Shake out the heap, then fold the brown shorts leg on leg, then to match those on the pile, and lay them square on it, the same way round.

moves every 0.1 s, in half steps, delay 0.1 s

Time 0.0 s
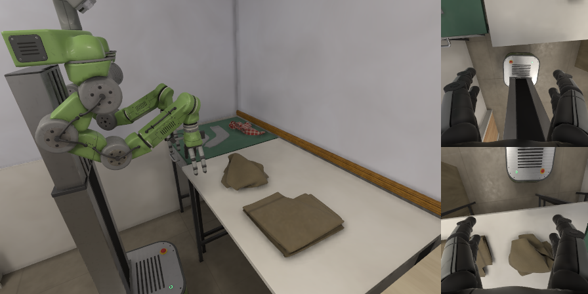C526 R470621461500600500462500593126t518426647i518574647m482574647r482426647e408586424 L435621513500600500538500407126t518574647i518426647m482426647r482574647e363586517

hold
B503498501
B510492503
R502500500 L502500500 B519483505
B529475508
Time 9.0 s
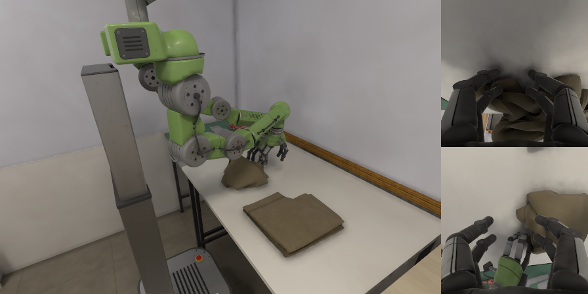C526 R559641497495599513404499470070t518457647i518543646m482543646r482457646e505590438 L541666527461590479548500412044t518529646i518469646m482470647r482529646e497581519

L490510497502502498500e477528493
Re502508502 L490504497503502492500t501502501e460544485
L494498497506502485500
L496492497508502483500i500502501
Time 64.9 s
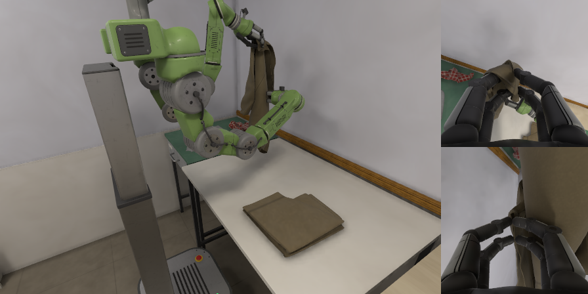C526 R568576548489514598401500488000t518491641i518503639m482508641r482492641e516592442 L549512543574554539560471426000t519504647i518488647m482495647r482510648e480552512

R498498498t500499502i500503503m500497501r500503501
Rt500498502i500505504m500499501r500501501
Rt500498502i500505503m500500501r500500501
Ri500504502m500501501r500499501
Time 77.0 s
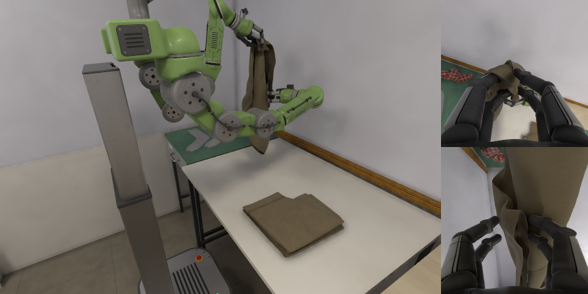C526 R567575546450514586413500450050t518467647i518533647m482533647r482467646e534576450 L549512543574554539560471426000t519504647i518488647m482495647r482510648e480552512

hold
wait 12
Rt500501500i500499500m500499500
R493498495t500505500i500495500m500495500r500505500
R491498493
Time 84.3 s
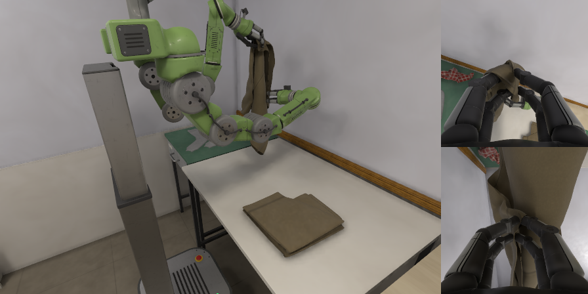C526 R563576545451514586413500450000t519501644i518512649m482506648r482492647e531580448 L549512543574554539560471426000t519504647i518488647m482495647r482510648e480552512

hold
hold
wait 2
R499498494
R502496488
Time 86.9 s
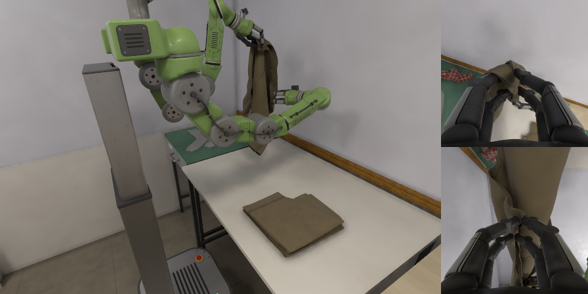C526 R569574534451514586413500450000t519501644i518512649m482506648r482492647e534579444 L549512543574554539560471426000t519504647i518488647m482495647r482510648e480552512

hold
hold
hold
hold
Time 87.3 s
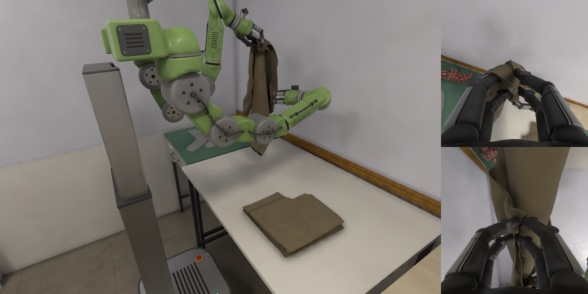C526 R569574534451514586413500450000t519501644i518512649m482506648r482492647e534579444 L549512543574554539560471426000t519504647i518488647m482495647r482510648e480552512

hold
hold
hold
hold
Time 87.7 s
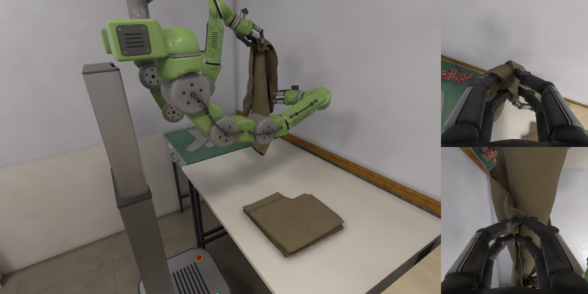C526 R569574534451514586413500450000t519501644i518512649m482506648r482492647e534579444 L549512543574554539560471426000t519504647i518488647m482495647r482510648e480552512

hold
hold
hold
hold
hold
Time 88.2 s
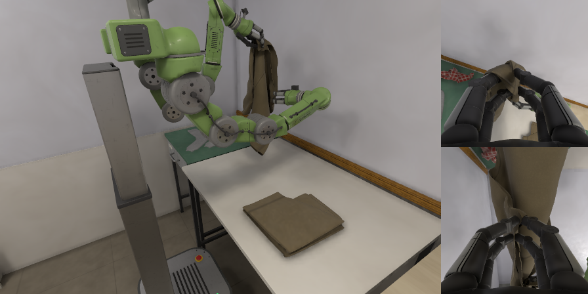C526 R569574534451514586413500450000t519501644i518512649m482506648r482492647e534579444 L549512543574554539560471426000t519504647i518488647m482495647r482510648e480552512

hold
hold
hold
hold
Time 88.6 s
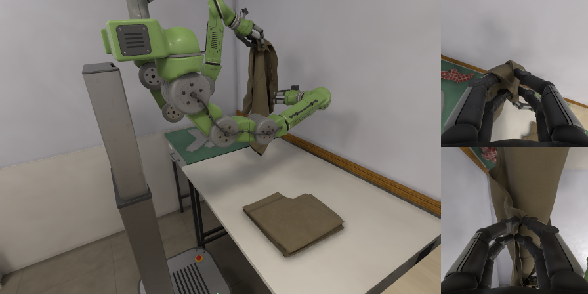C526 R569574534451514586413500450000t519501644i518512649m482506648r482492647e534579444 L549512543574554539560471426000t519504647i518488647m482495647r482510648e480552512

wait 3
Rt499500497i500484491m500487492r500510494
Rt499488500i500506499m500499498r500505497
Rt499488501r500506496
Rt500484503i500507499m500496497r500508496
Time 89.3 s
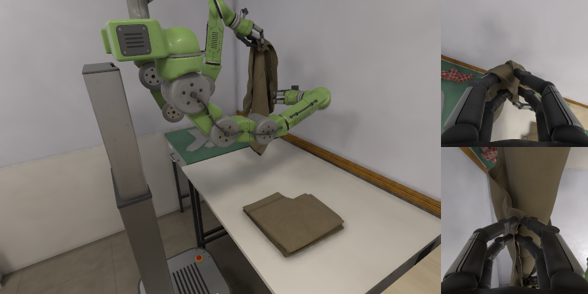C526 R569574534451514586413500450000t519497643i518512648m482507647r482491647e534579444 L549512543574554539560471426000t519504647i518488647m482495647r482510648e480552512

Rt500483502i500507499m500495496
Rt500483501i500508499m500494496r500507496
Rt500486501i500509500m500493496
Ri500511501m500492496
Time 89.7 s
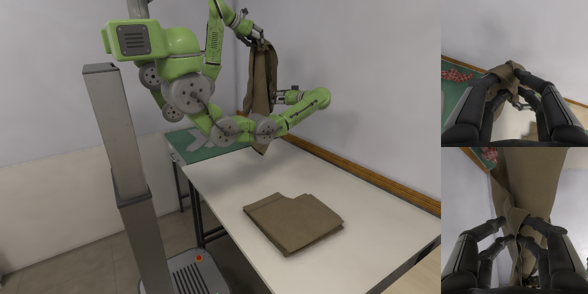C526 R569574534450514586413500450029t518476646i518521646m482509646r482493645e534579444 L549512543574554539560471426000t519504647i518488647m482495647r482510648e480552512

Rt500496500i500511500
Ri500509500
hold
hold
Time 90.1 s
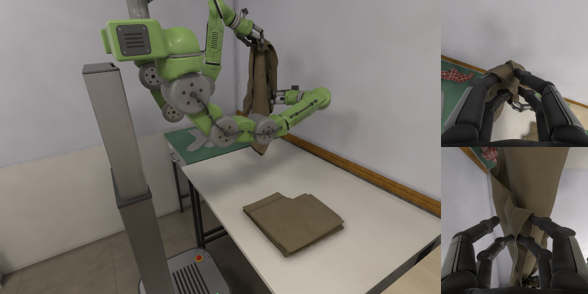C526 R569574534451514586413500450049t518468647i518533647m482508645r482492645e534579444 L549512543574554539560471426000t519504647i518488647m482495647r482510648e480552512

hold
hold
hold
hold
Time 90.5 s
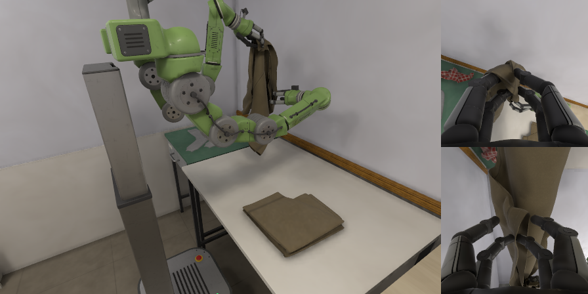C526 R569574534451514586413500450052t518468646i518535647m482508645r482492645e534579444 L549512543574554539560471426000t519504647i518488647m482495647r482510648e480552512

hold
hold
hold
hold
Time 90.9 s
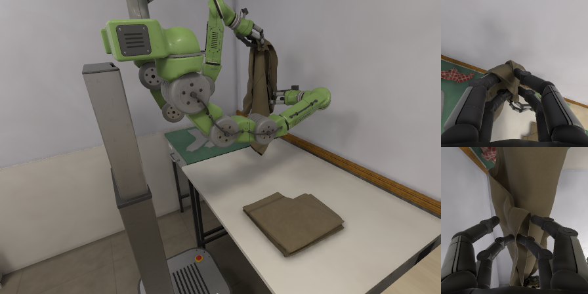C526 R569574534451514586413500450052t518468646i518535647m482508645r482492645e534579444 L549512543574554539560471426000t519504647i518488647m482495647r482510648e480552512

hold
hold
hold
hold
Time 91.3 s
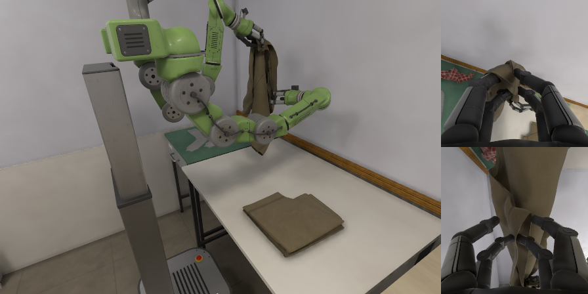C526 R569574534451514586413500450052t518468646i518535647m482508645r482492645e534579444 L549512543574554539560471426000t519504647i518488647m482495647r482510648e480552512

hold
hold
hold
hold
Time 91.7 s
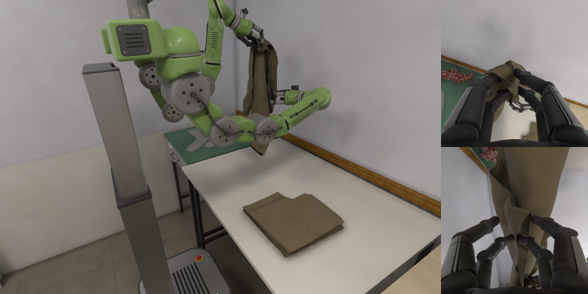C526 R569574534451514586413500450052t518468646i518535647m482508645r482492645e534579444 L549512543574554539560471426000t519504647i518488647m482495647r482510648e480552512

hold
hold
hold
hold
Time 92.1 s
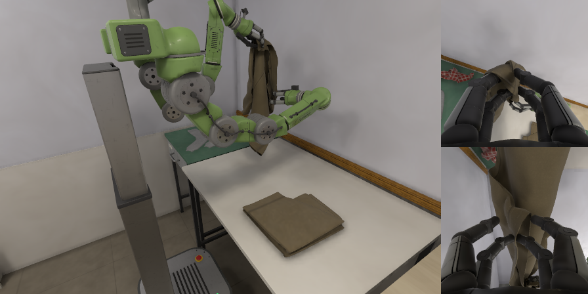C526 R569574534451514586413500450052t518468646i518535647m482508645r482492645e534579444 L549512543574554539560471426000t519504647i518488647m482495647r482510648e480552512

hold
hold
Ri500506500
Ri500515500
Ri500515500
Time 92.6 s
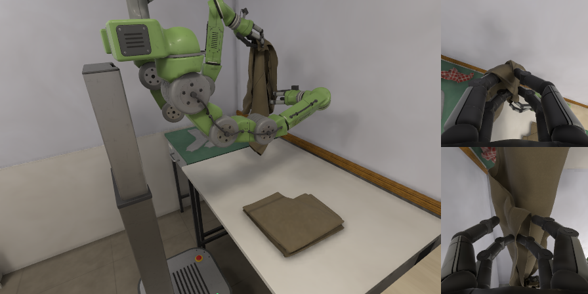C526 R569574534451514586413500450055t518468646i518539647m482508645r482492645e534579444 L549512543574554539560471426000t519504647i518488647m482495647r482510648e480552512

Ri500514499
hold
Ri500505500
hold
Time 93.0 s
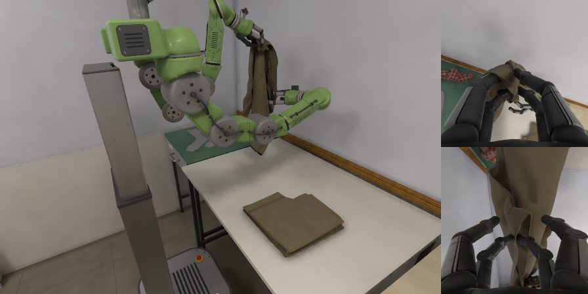C526 R569574534451514586413500450071t518468646i518554646m482508645r482492645e534579444 L549512543574554539560471426000t519504647i518488647m482495647r482510648e480552512

hold
hold
hold
hold
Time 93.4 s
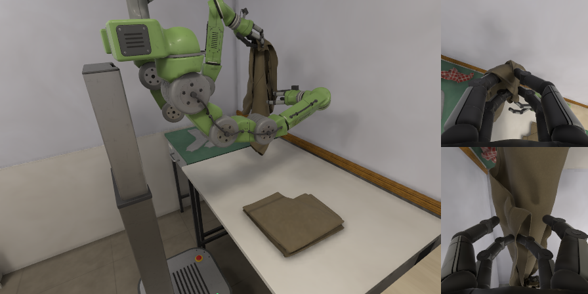C526 R569574534451514586413500450072t518468646i518556647m482508645r482492645e534579444 L549512543574554539560471426000t519504647i518488647m482495647r482510648e480552512

hold
R496500501506500503500
R496500501513500506500
R496502501517500510500
R496502501520500512500
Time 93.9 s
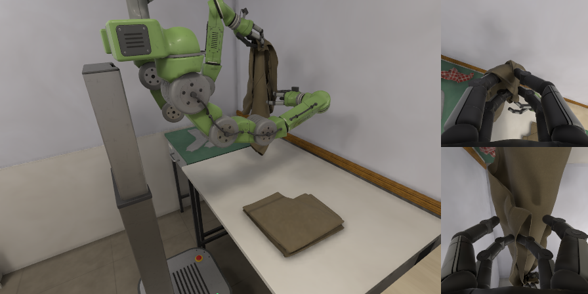C526 R569574535450507586413500450072t518468646i518556647m482508645r482492645e533580444 L549512543574554539560471426000t519504647i518488647m482495647r482510648e480552512

R494502503524500513500
R494502503526500515500
R494502503526500515500
R492502503528500514500
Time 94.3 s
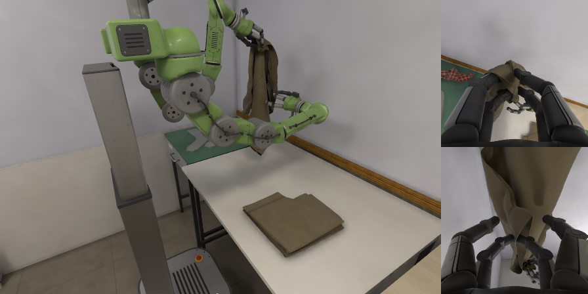C526 R569574536450486586413500450072t518468646i518556647m482508645r482492645e532583444 L549512543574554539560471426000t519504647i518488647m482495647r482510648e480552512

R494504503528500516500
R496502502526502517500
R494500503524502513500
R492500503522500511500
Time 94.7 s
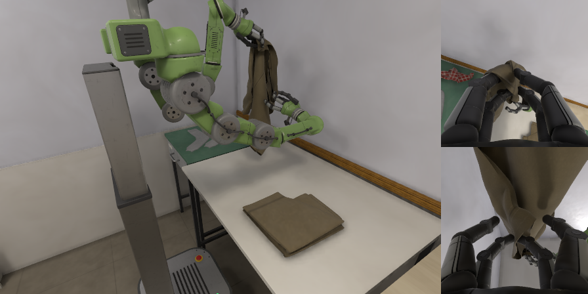C526 R568575536454463581413500450072t518468646i518556647m482508645r482492645e532585446 L549512543574554539560471426000t519504647i518488647m482495647r482510648e480552512

R494498503517500510500
R494500503513500508500
R494498501509500505500
hold
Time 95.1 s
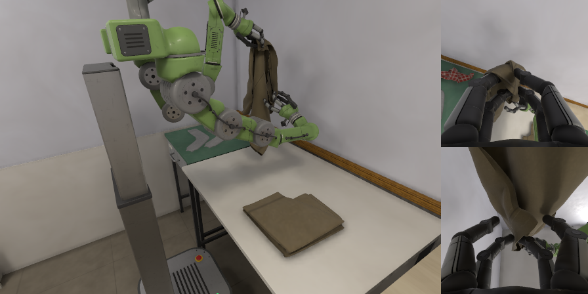C526 R568574537457452576413500450072t518468646i518556647m482508645r482492645e533584449 L549512543574554539560471426000t519504647i518488647m482495647r482510648e480552512

hold
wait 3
R495496495
hold
hold
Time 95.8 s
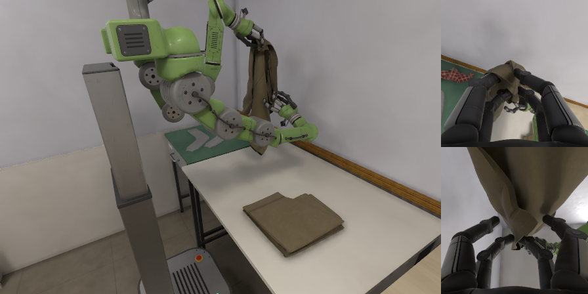C526 R568574537457450575413500450072t518468646i518556647m482508645r482492645e532584449 L549512543574554539560471426000t519504647i518488647m482495647r482510648e480552512

hold
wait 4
Rt500503500i500497500
Rt500513502i500484501
Rt500516500
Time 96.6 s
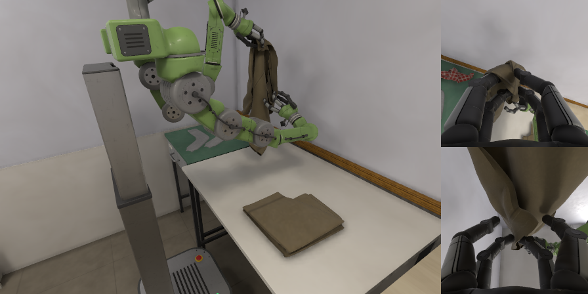C526 R568574537457450575413500450069t518470647i518554647m482508645r482492645e532584449 L549512543574554539560471426000t519504647i518488647m482495647r482510648e480552512

Rt500517498i500484500
Rt500519496i500485499
Rt500515496i500486499
Ri500487499
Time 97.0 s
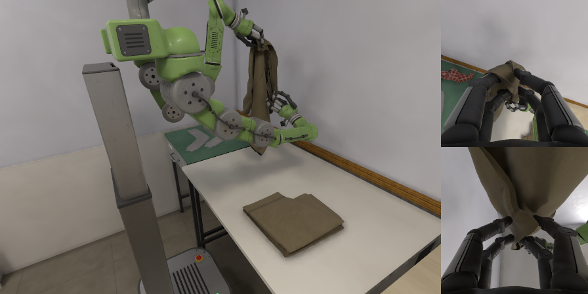C526 R568574537457450575413500450024t518493645i518533647m482508645r482492645e532584449 L549512543574554539560471426000t519504647i518488647m482495647r482510648e480552512

Ri500488499
Ri500489499
Ri500489498
Ri500489498
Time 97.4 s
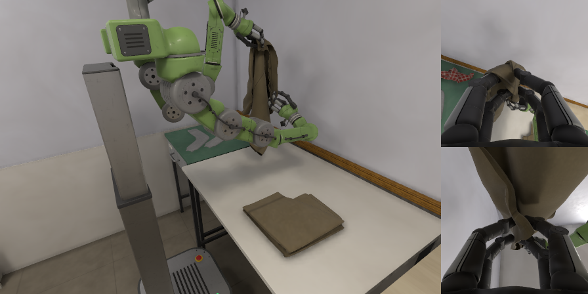C526 R568574537457450575413500450005t518499643i518519646m482508645r482492645e532584449 L549512543574554539560471426000t519504647i518488647m482495647r482510648e480552512

Ri500489498
Ri500489498
Ri500489497
Ri500488496
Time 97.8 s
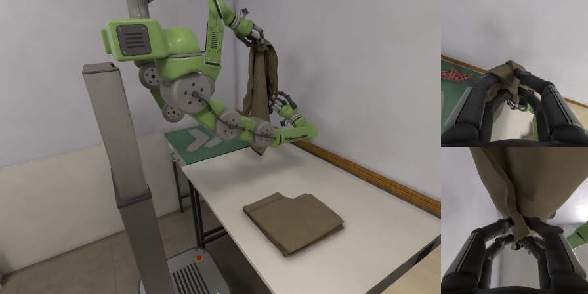C526 R568574537457450575413500450001t518496644i518513646m482508645r482492645e532584449 L549512543574554539560471426000t519504647i518488647m482495647r482510648e480552512

Ri500487495
hold
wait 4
Rm500508500r500491501
Rm500510501
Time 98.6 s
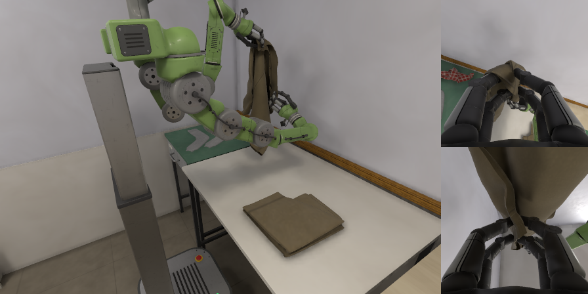C526 R568574537457450575413500450001t518495644i518512646m482508645r482492645e532584449 L549512543574554539560471426000t519504647i518488647m482495647r482510648e480552512

Rm500511502r500490502
Rm500512502r500490501
Rm500511502r500490501
Rm500511501r500490501
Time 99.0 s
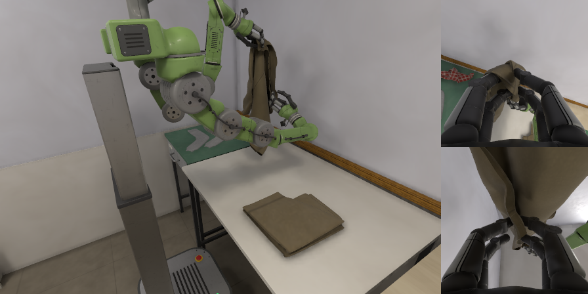C526 R568574537457450575413500450001t518495644i518512646m482518647r482483646e532584449 L549512543574554539560471426000t519504647i518488647m482495647r482510648e480552512

Rm500510500r500490500
Rm500510500r500492500
Rm500510499
Rm500510499
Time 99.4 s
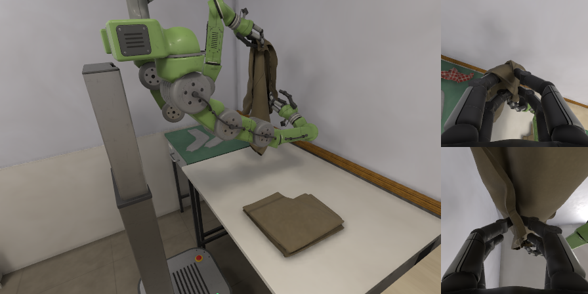C526 R568574537457450575413500450001t518495644i518512646m482532648r482470647e532584449 L549512543574554539560471426000t519504647i518488647m482495647r482510648e480552512

hold
hold
hold
R496496499494498497500
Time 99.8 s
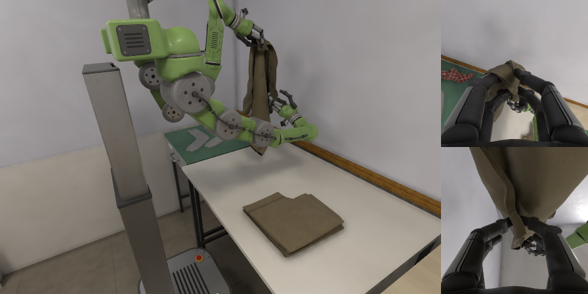C526 R568574537457450575413500450001t518495644i518512646m482542647r482468647e532584449 L549512543574554539560471426000t519504647i518488647m482495647r482510648e480552512

R496494499487500494500
R496494499483500490500
R496494499480500488500
R496492501478500487500
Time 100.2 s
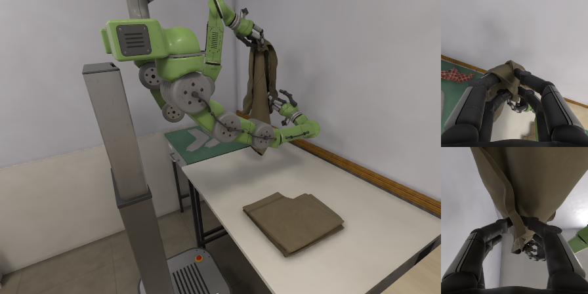C526 R568574537455459579413500450001t518495644i518512646m482542647r482468647e531585447 L549512543574554539560471426000t519504647i518488647m482495647r482510648e480552512

R494494501474500485500
R494492501472500484500
R496492502472500484500
R494492503472500484500
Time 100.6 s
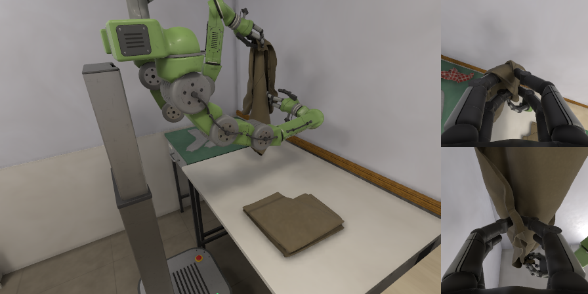C526 R567573538451479585413500450001t518495644i518512646m482542647r482468647e531585445 L549512543574554539560471426000t519504647i518488647m482495647r482510648e480552512

R494494503472500484500
R494494503472500484500
R494494503474500483500
R494494503476500485500
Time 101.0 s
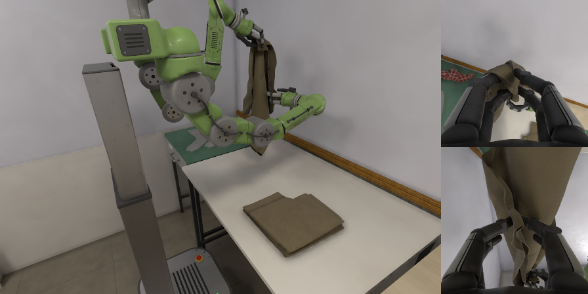C526 R567573539450504587413500450001t518495645i518512646m482542647r482468647e532582445 L549512543574554539560471426000t519504647i518488647m482495647r482510648e480552512

R494494503478500487500
R496494501480500488500
R496496501485500492500
R496498501491500495500
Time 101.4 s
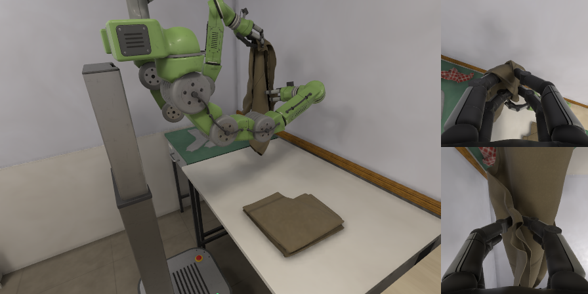C526 R566573540452521585413500451001t518494645i518512646m482542647r482468647e532578447 L549512543574554539560471426000t519504647i518488647m482495647r482510648e480552512

hold
hold
hold
hold
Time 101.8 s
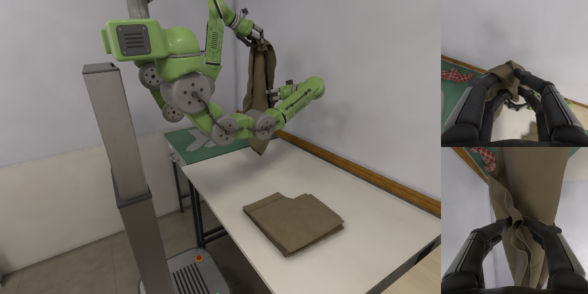C526 R566573540452527584413500451001t518494645i518511646m482542647r482468647e533577448 L549512543574554539560471426000t519504647i518488647m482495647r482510648e480552512

Re504484499
hold
hold
hold
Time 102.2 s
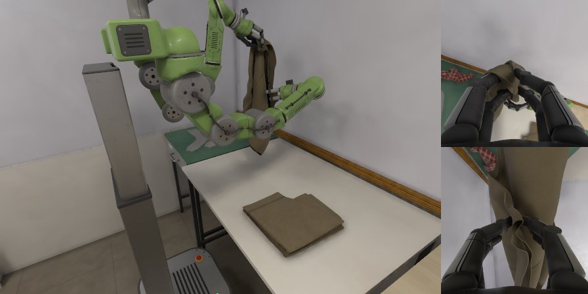C526 R566573540452527584413500450001t518494645i518511646m482542647r482468647e532576448 L549512543574554539560471426000t519504647i518488647m482495647r482510648e480552512

hold
hold
hold
hold
